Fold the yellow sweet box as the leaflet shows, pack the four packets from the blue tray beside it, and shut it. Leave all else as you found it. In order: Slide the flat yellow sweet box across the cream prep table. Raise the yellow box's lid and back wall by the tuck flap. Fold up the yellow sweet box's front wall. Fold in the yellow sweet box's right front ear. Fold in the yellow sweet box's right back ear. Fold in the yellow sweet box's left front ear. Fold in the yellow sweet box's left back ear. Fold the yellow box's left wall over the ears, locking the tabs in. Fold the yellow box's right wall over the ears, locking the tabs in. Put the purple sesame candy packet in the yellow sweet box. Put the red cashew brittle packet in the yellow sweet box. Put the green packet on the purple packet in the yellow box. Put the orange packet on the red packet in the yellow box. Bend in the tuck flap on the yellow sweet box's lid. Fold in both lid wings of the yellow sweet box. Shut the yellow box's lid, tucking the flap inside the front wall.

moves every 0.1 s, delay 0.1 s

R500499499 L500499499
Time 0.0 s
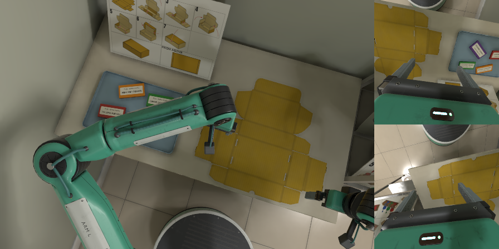C577 R608707237501600499405501532110e680664180 L519697293499600499405500532110e432654263

R500498499 L500497499
R500493499e500495501 L500493499e501495501
R499487499e500488501 L499487499e501488501
R499482499e500482501 L499482499e501482501
R499477499e499479501 L499477499e502479501
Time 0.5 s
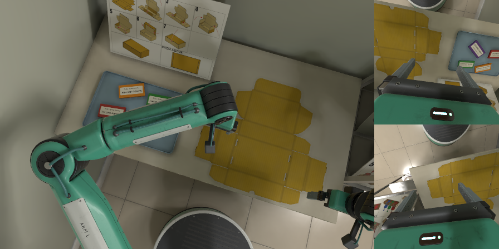C577 R608702237500600499405501532110e680659180 L519692293499600499405500532110e432649263

R500473499e499478501 L500473499e503478501
R500474499e499479501 L500474499e503479501
R500479499e500481501 L500478499e502481501
R500481499e500482501 L500480499e501482501
R500481499e500482501 L500481499e501482501
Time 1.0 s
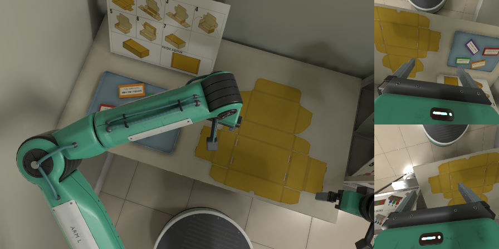C577 R608690237500600499405501532110e680650180 L519680293499600499405500532110e432639263

R499480499e500482502 L499481498e501481501
R499479499e500481502 L499479498e501480501
R500479498e500480501 L500478499e502480501
R500479498e500480501 L500479499e502480501
R500478499e499479501 L500478499e502479501
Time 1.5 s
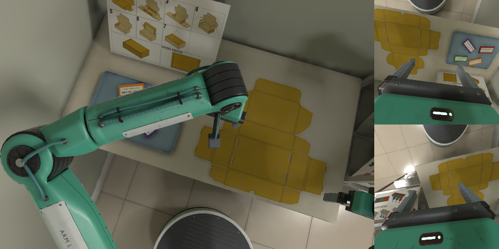C577 R608679237501600499405501532110e680639180 L519669293499600499405500532110e432628263

R499479499e499480502 L499479499e502480501
R499480499e500481502 L499480499e502481501
R500479499e500480501 L500479499e502481501
R500480499e500481501 L500479499e502481501
R500482499e500483501 L500481498e501482501
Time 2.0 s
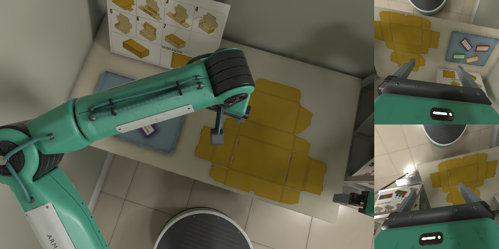C577 R608668237501600499405501532110e680627180 L519658293499600499405500532110e432617263

R500485499e500484502 L500486498e501484502
R499491499e500489501 L499491499e501489502
R499497499
hold
hold
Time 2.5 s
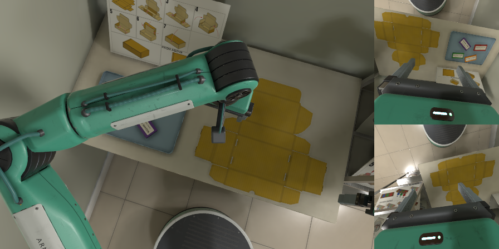C577 R608663237501600499405501532110e680620180 L519653293499600499405500532110e432610263

hold
hold
B498502501
L500499499 B489509503
B477518505
B470524507
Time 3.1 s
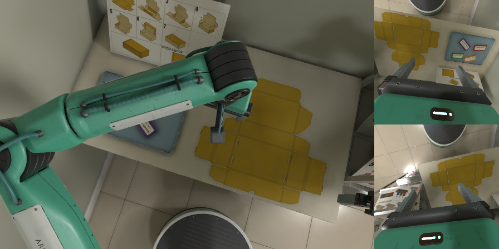C577 R605664236500600499405500532110e674620178 L516654292499600499405499532110e426610259

R493495495 B470524508
B478517506
hold
hold
hold
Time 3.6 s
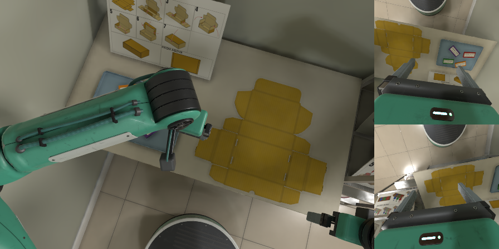C577 R589662228501600500405501530110e664621174 L499653282500600500405500530110e415610251

hold
hold
hold
hold
hold
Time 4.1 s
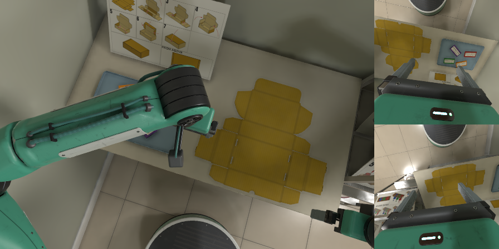C577 R590662229501600500405501530110e664620174 L500653282500600500405500530110e414610251

hold
hold
hold
R497499498500500501500
R494501499500501503500
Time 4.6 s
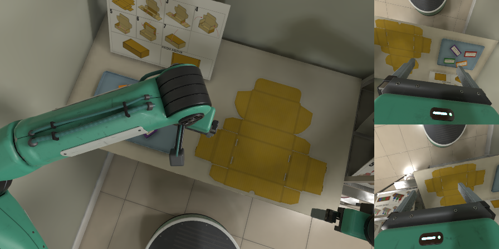C577 R590663229500600499405501530110e664620174 L501653283499600499405500530110e414610251

R490503499500503505500
R485504498499504508500
R478504498498506511500
R473504497498508514500
R469502497497509517500
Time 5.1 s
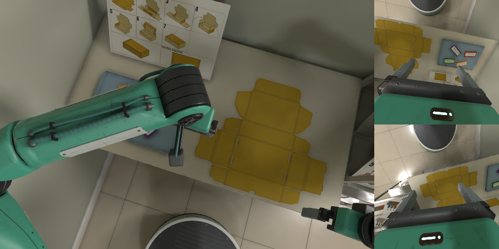C577 R582665229486599498408487538110e664624175 L501653283499600499405500530110e414610251

R465501496495511520500e501513502
R461498496493513522500e501513502
R458494496491515524500
R457489497489517527500
R457484498486518529500
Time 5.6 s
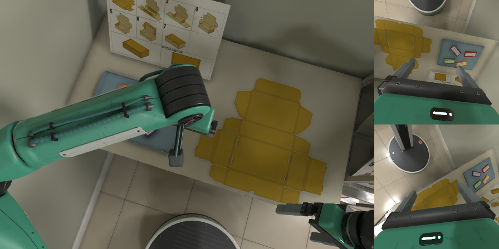C577 R561664227447585494431461562110e665633176 L500653283499600499405500530110e414610251

R460478500482520530500
R463473504479522531500
R468468509476523532500
R475464514472523534500
R484463520469523535500
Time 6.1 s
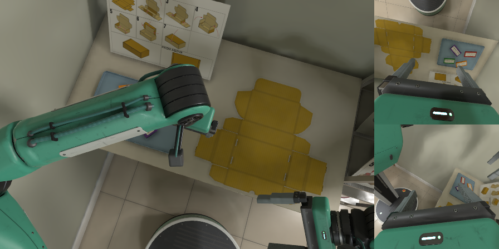C577 R541650230409540500487469594110e666646176 L500653283499600499405500530110e414610251

R494464526466524535500
R503467532463523536500
R513473538461522537500
R523481543460522538500
R532490545459522538500
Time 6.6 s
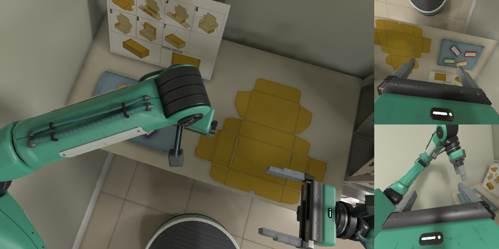C577 R540635246405491530525534591110e666657174 L500653283499600499405500530110e414610251

R539501546458521539500
R545512544458521540500e492535493
R549524540459521541500e492532492
R550536534460521541500e492530492
R550547528461522541500e492531491
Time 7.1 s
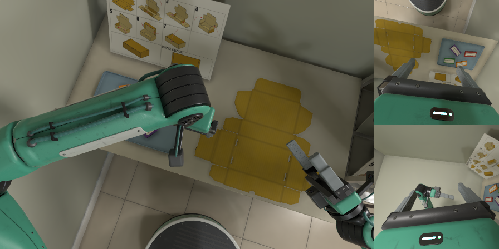C577 R562638270442477578498596527110e663674169 L501653283499600499405500530110e414610251

R549555519463522539500e490529491
R546562509465523537500e491527490
R541566499466524535500e491525490
R536568490468524533500
R531567483470524529500
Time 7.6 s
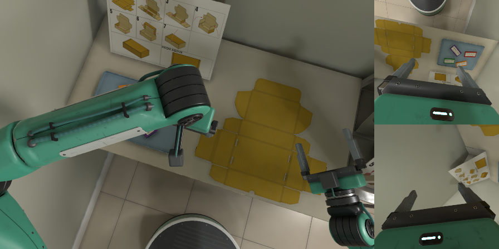C577 R588669279486514598432570480110e659689163 L501653283499600499405500530110e414610251

R527564476471523526500
R522560470473523523500
R517555466475522520500
R513548464477521517500
R510542464478519514500
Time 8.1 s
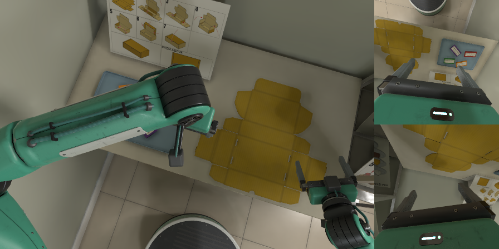C577 R602705264508565576401517496110e655701154 L501653283499600499405500530110e414610251

R508536465481517511500e492513492
R506530467483515509500e492513492
R504524470485513507500
R503518475488511505500
R502513480490509504500
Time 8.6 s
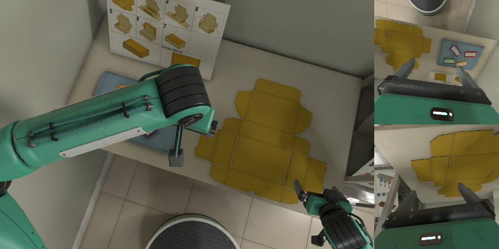C577 R606722246512587548402501522110e652706149 L501653283499600499405500530110e414610251

R501509485493506503500
R500506490496503501500
R500502494498501500500
hold
hold
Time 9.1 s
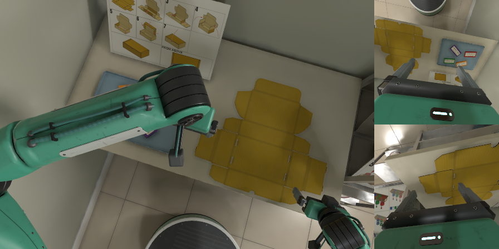C577 R606726241512591539405500530110e651707148 L501653283499600499405500530110e414610251

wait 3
R499498499
hold
hold
R500499499 L501501500
L507511504
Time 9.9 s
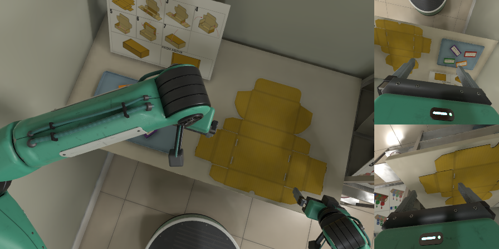C577 R606726240512591539404500530110e651707148 L501653283499600499405500530110e414610251

L516525510501500500488
L526543517502500499500
L534557522503500499473e530521519
L535562523503500499500e534523519
L534561522503500499483e534526517
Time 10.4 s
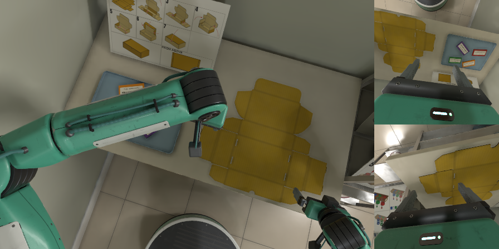C577 R606726241512591539404500530110e651707148 L513675292500600502405499530082e428619260

R501499497497501501500 L530560519504500498500e533528515
R502500496494501502479 L526558517504500498483e529529512
R503503496491500503500 L523556516504500498500e528529510
R504506495488500504460 L520555514504500499484e527531508
R504509495486500505460 L516554511504500499500e524531506
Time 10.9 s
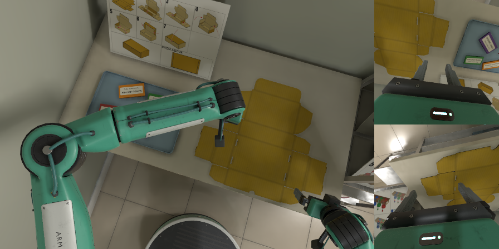C577 R608727239509595529405500530110e651706151 L528707302502600507404500530037e444634266

R503513496486500505460e500496512 L512553508503500498483e519529504
R502517497486500505500e504491513 L508552505503500498500e516528502
R502520498487500504460e504490513 L505550504504500499486
R501528498490500503460e499498507 L502547502503500499500
R500536498494500502460 L500543500
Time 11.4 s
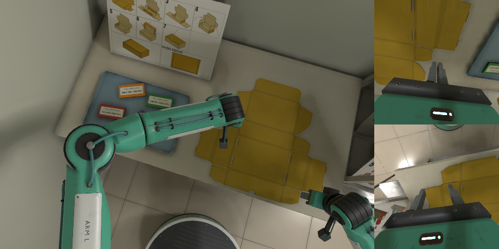C577 R610737238501600503405500530039e652703156 L534736306503599513405500530000e452649267

R499531499498500501470 L499532499
R499519499 L499518499
R499509499 L499507499
L499503499
R499504499
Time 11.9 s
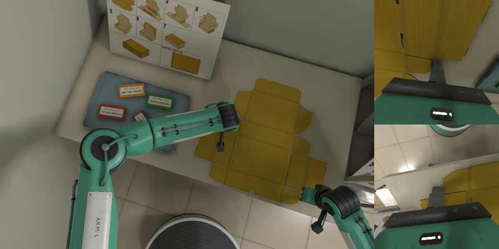C577 R609748238500600500405500530000e650706155 L534748306504599513405500530000e453655266

hold
hold
R499503501 L501502498
R497501502 L502501496
R492500501 L499500491
R487500497 L494499485
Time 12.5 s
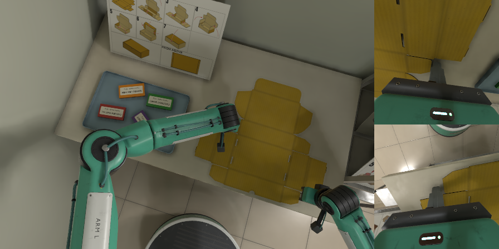C577 R608748238500600500405500530000e649706156 L534748305504599514405500530000e453655266

R481499488 L485499479
R476500480 L478499477e480495499
R475500477 L476499477e478494498
R475500477 L477499477e477496497
R476502478 L478500478e477498496
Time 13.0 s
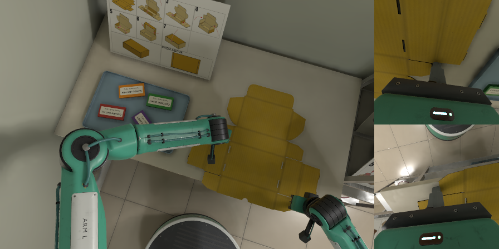C577 R597748229500600500405500530000e648709152 L524748293504599514405500530000e441652265

R477504479 L478500479e479497496
R476505478 L478500478e480496496
R475505477 L479500479
R482501484 L483500483
R488499490 L489500488
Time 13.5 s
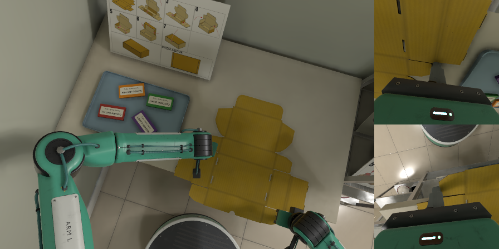C577 R586750219500600500405500530000e645714148 L513748283504599514405500530000e429650263

R494499495 L495500493
hold
hold
R500498501
R500497501 L500498499
R501492500e507490506 L500493500
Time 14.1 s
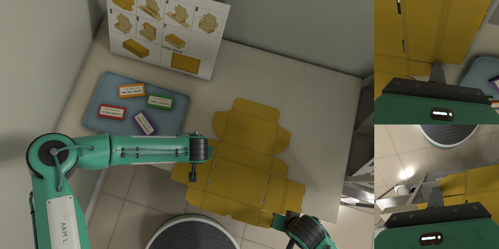C577 R585750217500600500405500530000e644714148 L511748282504599513404500530000e428650262

R501485498501500500500e513483508 L501486503500500499500
R498479497506500498500e510487505 L507481510497501493500
R488478498513500496517e502498503 L516481518493501487500
R464481504523500492500 L532484533489501482500
R442486511531500490540 L545488546487501478500
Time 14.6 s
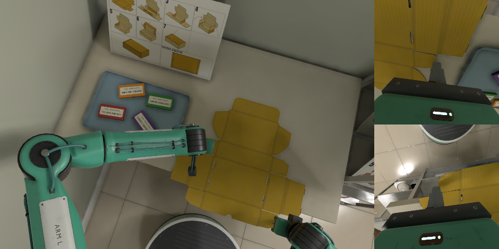C577 R581741217504599514405500530008e645712152 L517741288517598506406515530000e426650262

R431494517532499490500 L546493553489501476500
R432501518528500491520e447527530 L540498553491501476500
R443508515524500493500e455520523 L532504551493501476500
R455513512521499494512e465515513 L527509549495500477500
R475515506513500496500e481509504 L519511538497499482500
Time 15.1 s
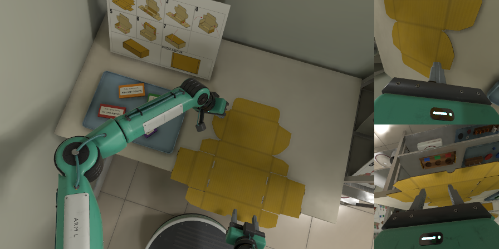C577 R547741225519577561404500530068e620725165 L538740317557581487423558525000e445671262

R492516501505500499500 L513509526499499487500
R500515500 L507505513500500493500
R502513500 L504502503
R501510500 L507500497
R501507500 L513499494
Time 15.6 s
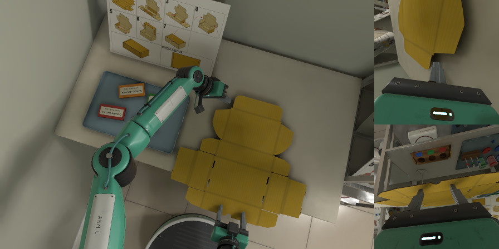C577 R543749227520571567404499530070e619727163 L544743327570570485433571523000e456677261

R501500499 L517498493
R501494498 L517499494
R500483499501500499500e500497508 L511499496
R501474502502500499507e499495513
R510477528507500498500e507489517 L500498498
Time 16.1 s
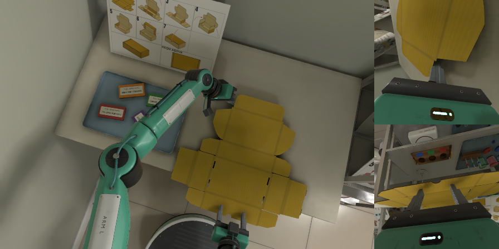C577 R543745227521570568404500529070e619726165 L551743325569571485433571523000e460678261

R521486559513500496519e514482521
R523496560514500496500e514484517
R517504542511500497505e509490509
R508512521507500498500e504497501
R502518506e500501496
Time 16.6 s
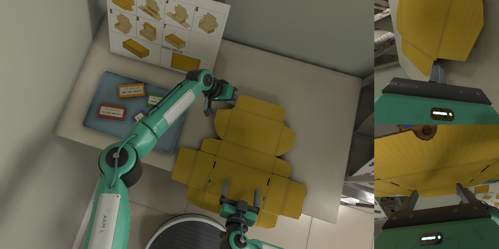C577 R551741250524556579405500530100e624720172 L551743325569571485433571523000e459678261

R500515499e500502496
R500509498
hold
R501509499
hold
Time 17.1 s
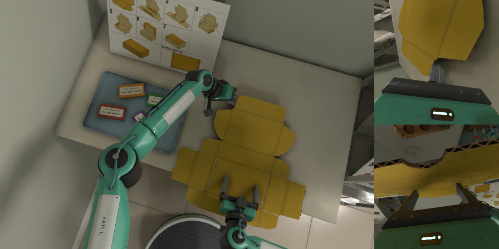C577 R552745252525552582404499529100e624720171 L551743325569571485433571523000e460677261

R501509498498500500500
hold
hold
L502491499499500500500
L503480498
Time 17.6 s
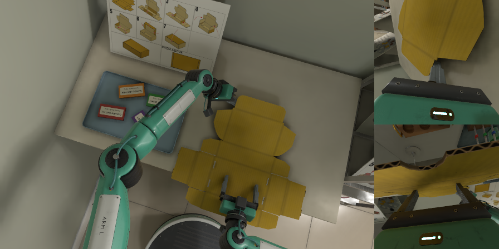C577 R552745252525551582404499529100e624720171 L551743325569570485433571523000e460677261

L503465495498501501500e491480506
L500454490498502501500e483474508
L497448483498502500500e473474506
L493449476498501500500e466475504
L491451470498501501500
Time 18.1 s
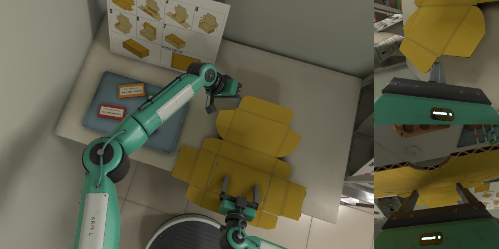C577 R552745252525551582404499529100e624720171 L550722319568571482433571522000e446664264

L490455465
L489459461498501500500
L488463457e465480494
L487471454498501500500e468483493
L486478451498501500500e469488491
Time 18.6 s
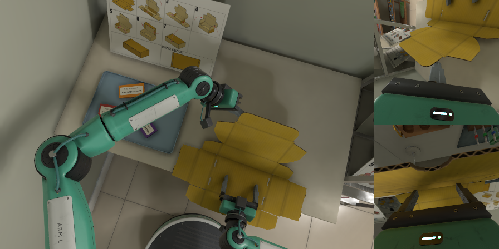C577 R552745252525551582404499529100e624720171 L544700299568571480432571521000e426653261

L485484449498502501500e469491489
L485487448498502501500e472490489
L484494447498501500500e471492487
L484499446498501500500
L484506447498501501500
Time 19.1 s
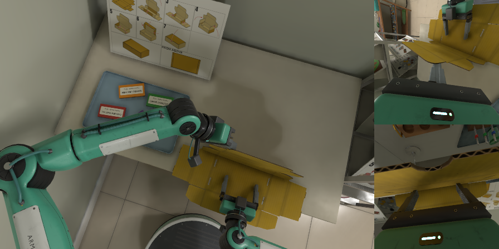C577 R552745252525551582404499529100e624720171 L535694271567571477432571520000e409648254

L485512448497501501500
L486516453
L488519459e485503490
L490521464499501500500
L492521470
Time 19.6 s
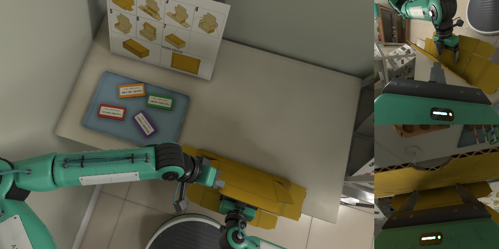C577 R551745252525551582404499529100e624720171 L528701247566570474432571518000e401650249

L495514482
L499502496
L504488515
L509476533
L511475544501500500500
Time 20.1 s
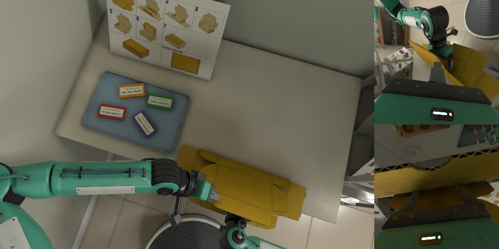C577 R551745252525551582404499529100e624720171 L526703244566570473432571518000e400651248

L511479549e515494511
L507484556501500500500e516496511
L501488561502499500500e516497510
L496497543502500502500
L493508517501500506513
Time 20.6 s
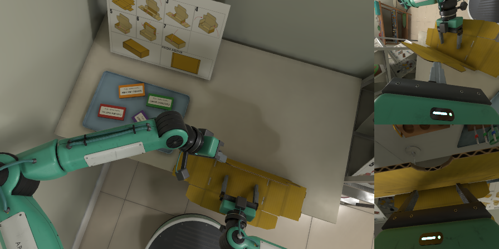C577 R552745252525551582404499529100e624720171 L529694273566571475432570520000e407648253

L492527490500501513500
R501508497 L492546471500502519523
R501504496 L505556465502503525500e535495518
R501498495 L522557469504503529528
R498492490496500501500 L528553478505503529500
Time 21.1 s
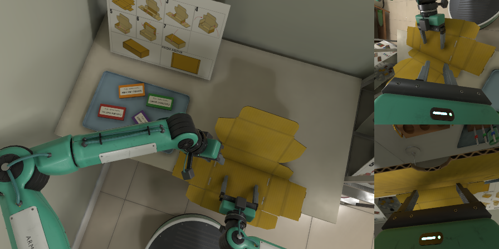C577 R551745251525552582404499529100e624721171 L528715264538589474413544524045e424647261

R491487482494500502471 L523548485505502525516
R478488470492501502500e484506502 L515544491505502519500e561507511
R469490462491501502460e476510502 L509541497504502514503e548511505
R467494456490501503469e473514498 L504535500503501510500e534513502
R470498452490501503460e473516493 L502529499503500507500
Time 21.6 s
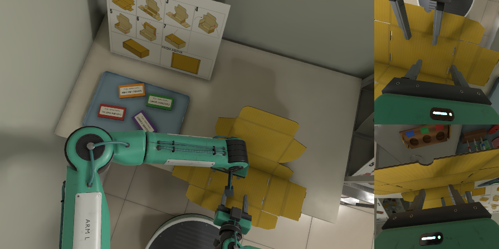C577 R543740240523562575405500530052e618724171 L537739259502598480405508529075e450650267

R477513455494500502471e481515484 L502521500502500504500
R485531461498500500481e492513477 L501516499
R493534478e500508481 L500511499
R500527499e504502491 L500512499
R504517511e505499499
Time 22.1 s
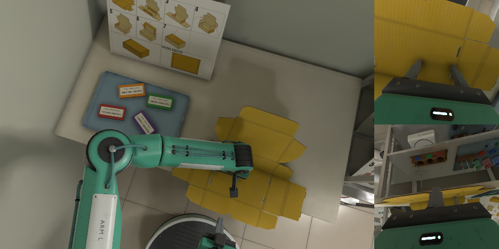C577 R532750219522569569405500530000e610731162 L538747259494598484404500530075e458653266

R505507513e505498504
R503501509
hold
hold
R501499500
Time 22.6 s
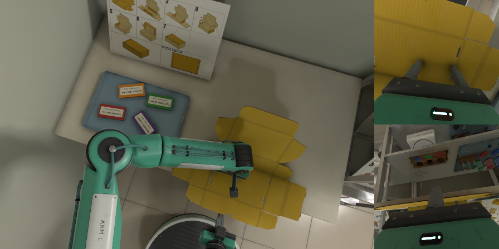C577 R534753223522569569405500531000e611730163 L538747259494598483404500530075e458654266

hold
R501500501
R502500501
hold
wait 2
R499496502501502500500
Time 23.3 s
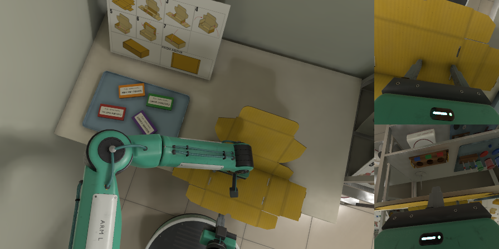C577 R534754223522569569405500531000e612730163 L538747259494598483404500530075e458654266

R498491504503504500500
R499484504
R502478505
R504476510 L500512499
R505477515e501493516
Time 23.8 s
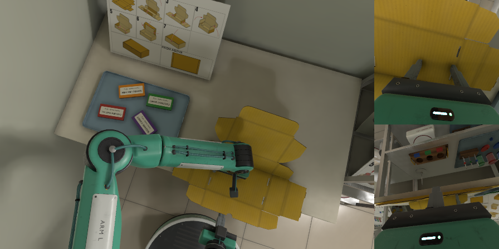C577 R534745226524568569406499534000e609730166 L538747259494598483404499529075e458654266

R507480519
R508484522
R510490525
R510496526
R510503526e507493509
